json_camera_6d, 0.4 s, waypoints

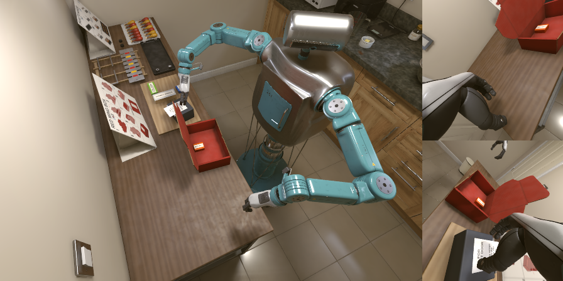R -151 -233 1212, -20 55 81, -1 83 -56, 60, tips 15 10 125, 21 84 125, 4 85 125. L 184 255 851, 15 55 82, 99 -13 -9, 50, tips 15 -15 124, 21 -80 125, 4 -79 125. Base. Camera 1897, -1 -56 -83
{"right": {"position": [-0.151, -0.233, 1.212], "rotation": [0.979, 0.119, 0.164, -0.007, 0.829, -0.560], "gripper": 0.060, "thumb": [0.015, 0.010, 0.125], "index": [0.021, 0.084, 0.125], "middle": [0.004, 0.085, 0.125]}, "left": {"position": [0.184, 0.255, 0.851], "rotation": [-0.060, -0.827, 0.559, 0.987, -0.131, -0.088], "gripper": 0.050, "thumb": [0.015, -0.015, 0.124], "index": [0.021, -0.080, 0.125], "middle": [0.004, -0.079, 0.125]}, "base": [0.000, 0.000, 0.000]}

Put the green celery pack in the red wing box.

{"right": {"position": [-0.244, -0.298, 1.260], "rotation": [0.862, 0.497, -0.096, -0.477, 0.733, -0.485], "gripper": 0.060, "thumb": [0.015, 0.009, 0.125], "index": [0.021, 0.084, 0.125], "middle": [0.004, 0.085, 0.125]}, "left": {"position": [0.184, 0.255, 0.851], "rotation": [-0.060, -0.827, 0.559, 0.987, -0.131, -0.089], "gripper": 0.050, "thumb": [0.015, -0.014, 0.125], "index": [0.021, -0.080, 0.126], "middle": [0.004, -0.079, 0.125]}, "base": [0.000, 0.000, 0.000]}
